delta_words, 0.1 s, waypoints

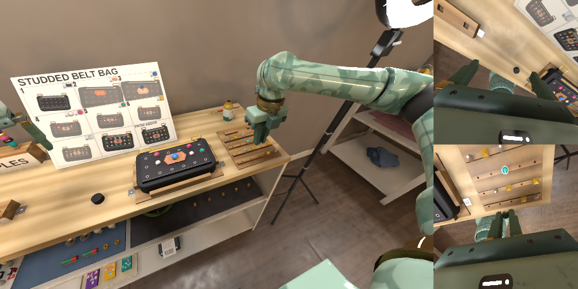R 139 339 371, -1 100 0, 93 0 36, 14. L -455 260 227, 0 100 0, 74 0 67, 110. Base. Camera 1280, 0 70 72, 100 0 0

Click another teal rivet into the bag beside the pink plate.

R left 22 up 11 near 7 tipaway 0 close 7 L left 1 B500500500
